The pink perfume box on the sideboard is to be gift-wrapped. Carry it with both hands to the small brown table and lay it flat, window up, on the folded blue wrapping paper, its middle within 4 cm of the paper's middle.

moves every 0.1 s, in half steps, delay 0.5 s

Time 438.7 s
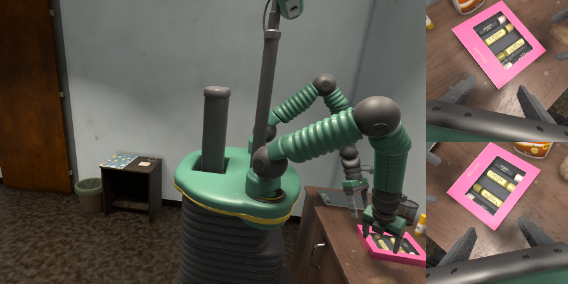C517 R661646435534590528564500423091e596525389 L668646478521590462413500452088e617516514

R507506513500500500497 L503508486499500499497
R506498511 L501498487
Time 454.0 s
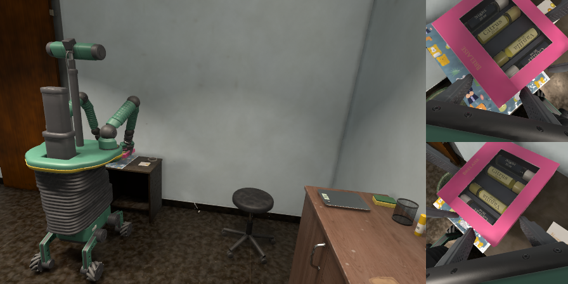C517 R316710770472591530572499570089e355579717 L285716774535591522552500414094e250581733

R497496494
hold
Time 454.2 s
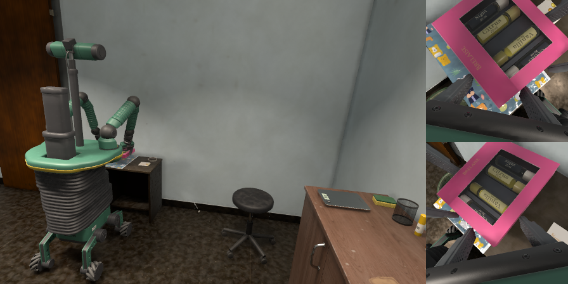C517 R316710770471591530572499570089e354579717 L284716775535591522552500414094e249581734

hold
hold
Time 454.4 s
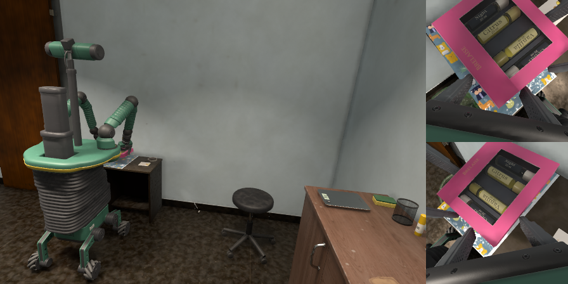C517 R310710773471591530572499570089e348579720 L279716777535591522552500414094e243581736

hold
hold
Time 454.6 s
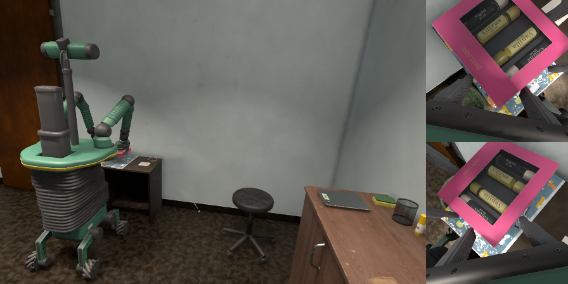C517 R306710774472591530572499570089e346579721 L274716779536591521552499414094e241581737

hold
hold
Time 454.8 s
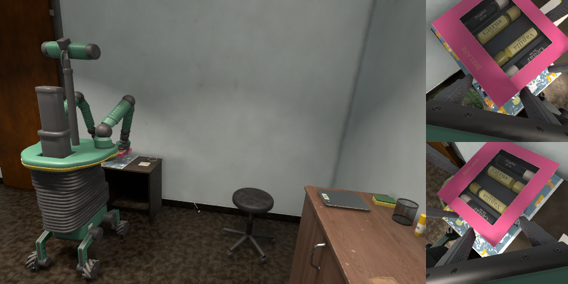C517 R308710774472591530572499569089e347579721 L277716778535591522552500414094e242581737

hold
hold
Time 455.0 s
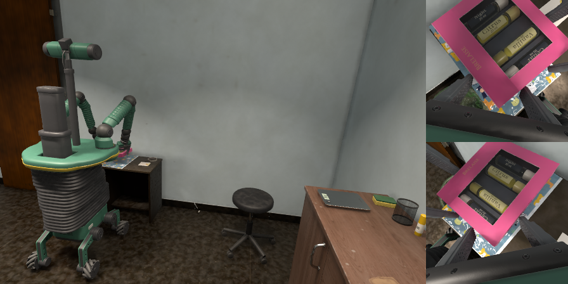C517 R308710774472591530572499569088e347579721 L277716778535591521552500414094e242581737

R489500497 L508498497
R489514497e506524503 L508510497e503520500
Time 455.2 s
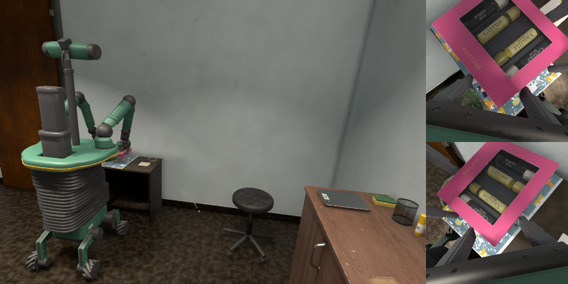C517 R308710774472591530572499569088e346579721 L276716778535591522552500414094e242581737

R490532499e507542501 L510528498e503536500
R490544499e506552503 L510542498e504548501
